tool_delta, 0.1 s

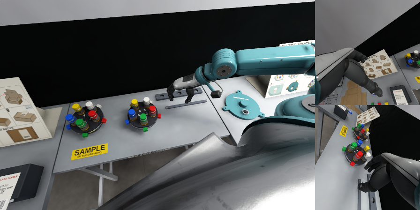R 97 423 342, -1 100 0, -95 -1 31, 50, tips 15 14 125, 24 79 125, 7 79 125. L -510 62 90, 0 100 0, 52 0 -86, 96, tips 15 12 123, 21 -106 124, 4 -106 125. Base. Head -31 54. Camera 591, 0 81 59, 100 0 0

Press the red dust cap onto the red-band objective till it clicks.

done
